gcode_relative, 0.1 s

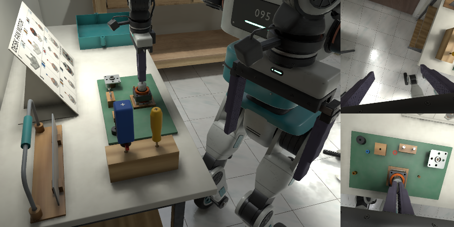R 338 -293 115, 0 0 -100, -42 -91 0, 5. L 505 270 302, 0 0 -100, 0 -100 0, 128. Base. Camera 875 441 652, -54 -59 -61, -75 66 3

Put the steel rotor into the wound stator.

T1 G91 G1 X0.1 Y0.0 Z-6.4 A0.0 B0.0 C0.0 S0.0
